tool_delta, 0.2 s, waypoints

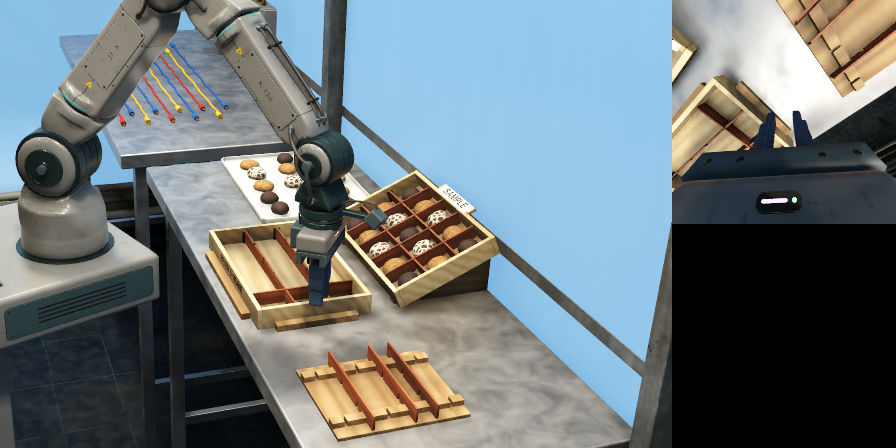R 6 769 1445, 0 100 0, -27 0 -96, 24. Base. Camera 1706, 2 41 91, 100 -4 0

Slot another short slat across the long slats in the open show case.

R513522502500500518500 B500500500
